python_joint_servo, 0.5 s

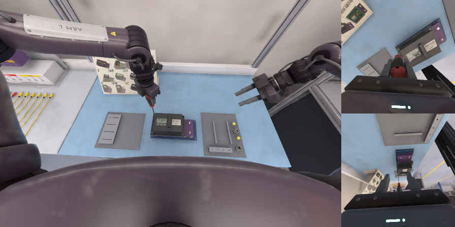R joints 103 79 -106 94 -73 42 20, 447 -326 263, 0 67 -75, -100 0 1, 48. L joints 114 26 -118 105 -69 16 -55, 464 100 229, 1 0 -100, -67 -75 -1, 33. Torso joints 865. Base. Head 0 60. Camera 123 -2 692, 49 0 -87, 0 -100 0
right.servo_j([1.802, 1.381, -1.858, 1.640, -1.279, 0.738, 0.352])
right.gripper.move(0.048)
left.servo_j([1.995, 0.461, -2.054, 1.830, -1.197, 0.282, -0.966])
left.gripper.move(0.033)
torso.move(0.865)
base.move(0.000, 0.000, 0.000)
head.move(0.001, 1.051)

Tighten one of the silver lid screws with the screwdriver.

right.servo_j([1.804, 1.381, -1.858, 1.640, -1.282, 0.739, 0.351])
left.servo_j([1.951, 0.479, -1.997, 1.819, -1.251, 0.258, 0.197])
left.gripper.move(0.000)
